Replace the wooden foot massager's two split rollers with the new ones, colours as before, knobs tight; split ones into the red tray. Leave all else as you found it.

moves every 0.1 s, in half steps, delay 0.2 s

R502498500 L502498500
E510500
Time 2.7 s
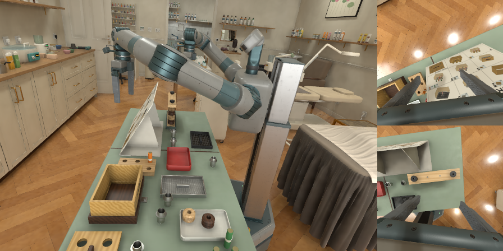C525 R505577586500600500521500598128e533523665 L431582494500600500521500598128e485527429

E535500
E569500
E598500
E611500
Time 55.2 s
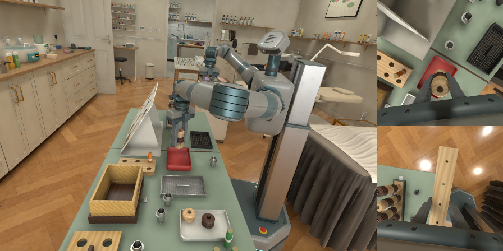C525 R541601608500600500600500505049e579536684 L498626472500600500574500567040e531545394

hold
hold
R502498501
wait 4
L502522501
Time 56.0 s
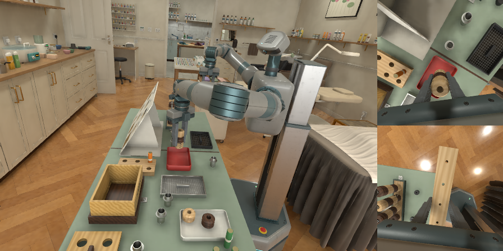C525 R541601608500600500600500505049e579536684 L498626472500600500574500567040e531544394

L501548503
L502568501
L502566501e486540498
L502548501501500503500e491536496
L502528501e495524496
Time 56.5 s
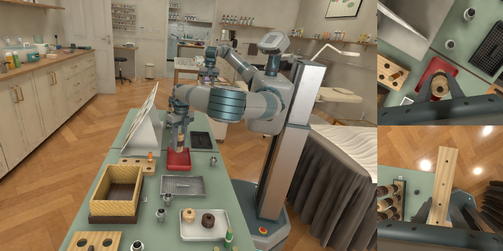C525 R541601608500600500600500505049e579536684 L498633472501600500574500567040e529547395

Le496514500
L502502501500500500513
hold
hold
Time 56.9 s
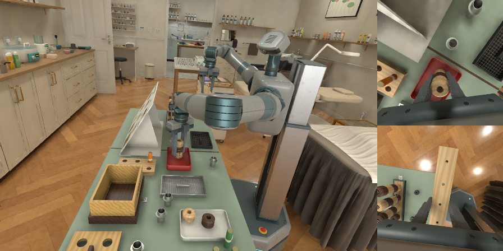C525 R541601608500600500600500505049e579536684 L498639472499600500574500567040e528552395

hold
L503492499
L503468499
L503446499
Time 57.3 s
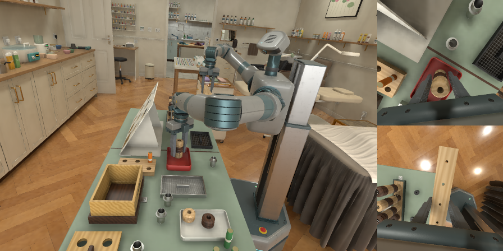C525 R541601608500600500600500505049e579536684 L498640472500600500574500567053e528553395

L502450501
hold
hold
hold
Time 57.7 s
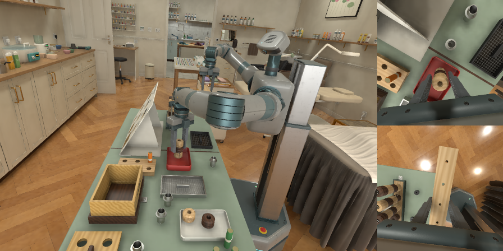C525 R541601608500600500600500505049e579536684 L499633472500600500574500567053e529551394

L503498499500500500480
hold
hold
hold
